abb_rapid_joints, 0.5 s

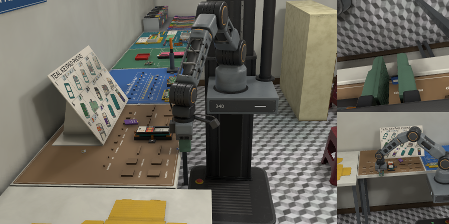R joints 18 45 87 0 48 -111, 557 -161 10, 0 -1 -100, 100 5 0, 15. Torso joints 486. Base. Camera 1521 -44 580, -90 -16 -41, -14 99 -6
MoveAbsJ [17.9,44.9,86.7,-0.4,48.3,-110.7], vmax, fine, tool0;
g_MoveTo 14.7;
Set_torso [485.9];
Set_base [0.0,0.0,0.0];

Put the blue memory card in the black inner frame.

MoveAbsJ [18.2,42.5,87.1,-0.4,50.2,-111.1], vmax, fine, tool0;
g_MoveTo 9.0;
Set_base [-0.1,0.0,0.0];
